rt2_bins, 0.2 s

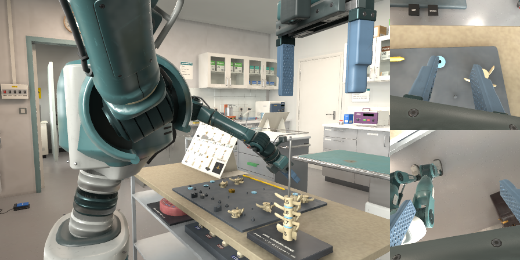R 257 -384 1255, 0 0 -100, 0 -100 0, 110. L 686 199 939, 70 -3 -71, -4 -100 0, 41. Base. Camera -1 -672 1233, 31 95 -10, 95 -31 -1

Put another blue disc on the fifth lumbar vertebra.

0 128 128 128 128 128 128 0 146 140 110 127 127 131 159 128 128 128
